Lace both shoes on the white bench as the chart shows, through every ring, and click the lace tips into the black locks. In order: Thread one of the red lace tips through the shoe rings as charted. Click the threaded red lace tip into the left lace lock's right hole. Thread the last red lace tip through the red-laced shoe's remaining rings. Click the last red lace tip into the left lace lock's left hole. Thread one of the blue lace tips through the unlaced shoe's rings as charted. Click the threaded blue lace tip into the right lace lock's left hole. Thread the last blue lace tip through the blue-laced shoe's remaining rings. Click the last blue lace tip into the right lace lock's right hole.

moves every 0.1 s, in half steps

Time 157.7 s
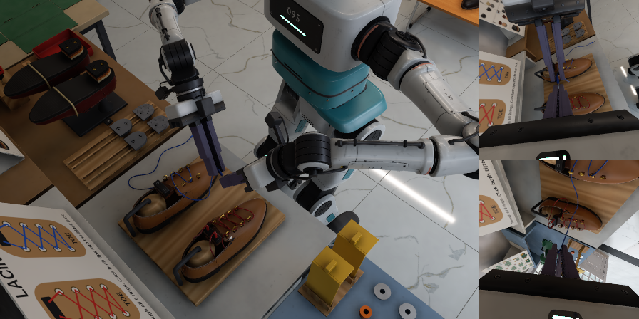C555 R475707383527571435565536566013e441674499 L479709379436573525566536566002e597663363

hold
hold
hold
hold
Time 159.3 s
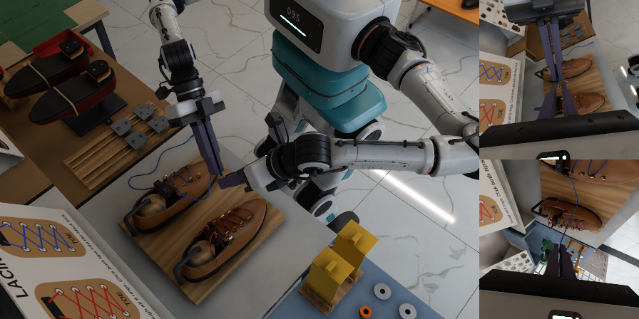C555 R474707383527572436565536567005e441674499 L479709378436573525566536566015e597663363

R452510531508470533500e498476504 L517500483
R447512525513464542500e508468491 L515504487499500498500e514500504
R454512508512462545500e518468471 L506506495496498498500e501496502
R458512494512462545500 L500512500495496497500e497494500
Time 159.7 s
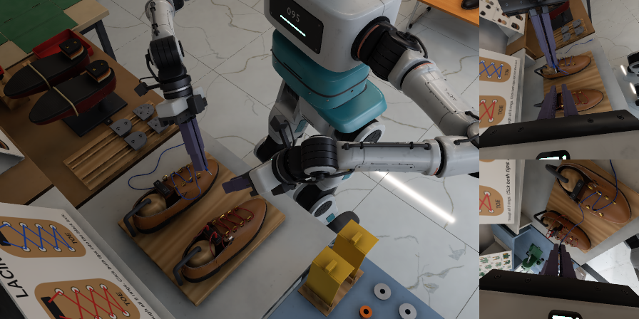C555 R464710388519583447533545583005e442668497 L482710376436574523566536566015e599664364

R456512485511462543500 L500518500495496494500e493498498
R456510483510462545500 L498518501495498494500e490494498
R454512484511462546500 L500522503495498494500e490494498
R457512487511462546500 L498524504493496495500
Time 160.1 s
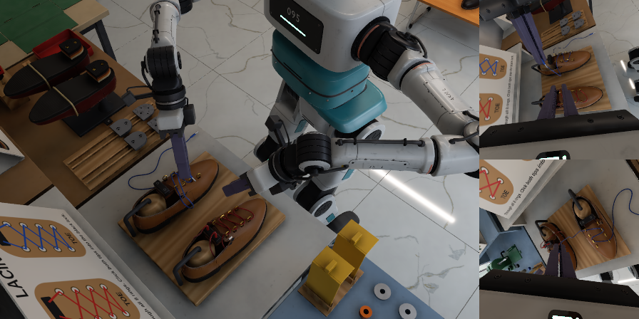C555 R456712385506590457497543590005e450663487 L481714376439577519566536566015e598663363

R460512490511462543500 L498526504495496494500
R459516501510462545500 L492528509
R459522511509462547500 L484530519
R455532521511458549500 L471536533
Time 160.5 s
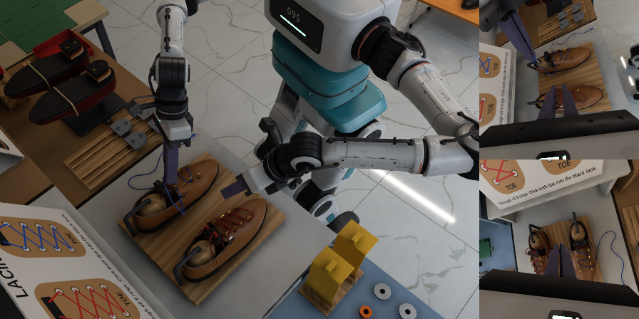C555 R445716385483592464453524585005e453662484 L480721379441579516566536567015e594663363

R453542528514456549500 L460540545
R463546524511466538500e481502521 L460532543
R478544517506480522500e486504515 L469518532
R490536506504492510500 L483508520
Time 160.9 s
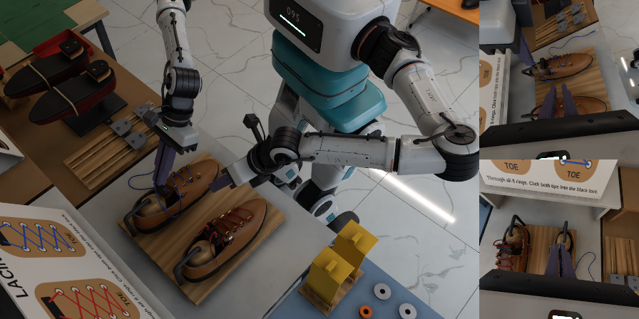C555 R437726390466587464429501571005e449662488 L471727387441579516566536566015e584661361

R498530501 L492502509
R500518500500500500500 L497500503
hold
hold
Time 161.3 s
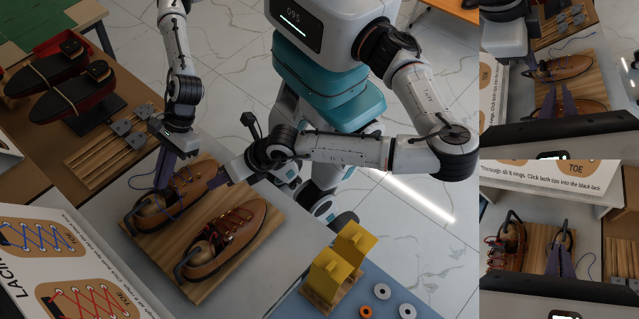C555 R437730390465587465429500570005e449664488 L470728389441579516566536567015e582661361

hold
hold
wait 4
R500504500
R500510500
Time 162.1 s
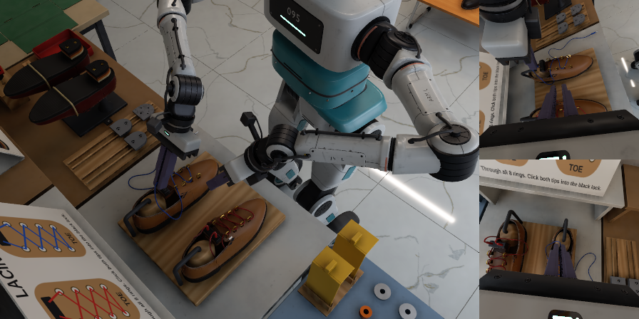C555 R437730390465587465429500570005e449665488 L471728389441579516566536567015e582661361

R500512500
R503510500
R503506500
hold
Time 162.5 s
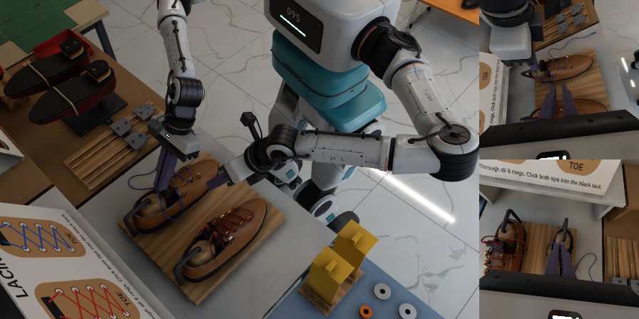C555 R436732390465587464429500570005e449665488 L470728389441579516566536567015e582661361

R503504500
hold
hold
hold
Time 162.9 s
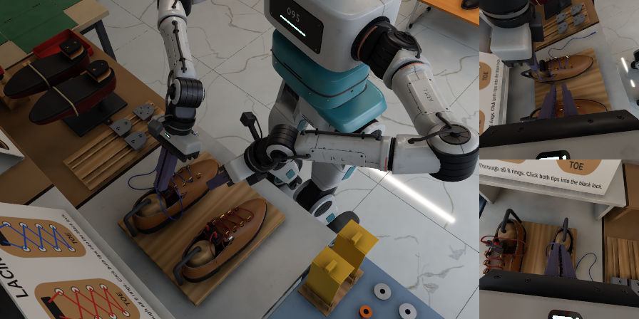C555 R436732390465587464429500570005e449666488 L470728389441579516566536567015e582661361

hold
R503508500
R502516499
R502520499
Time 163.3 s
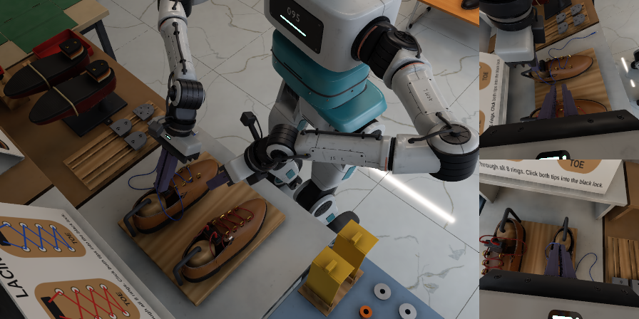C555 R436734390465586464429500570005e449666487 L471728389441579516566536567015e582661361

R502518499
R502520499
R502516499
L499500498
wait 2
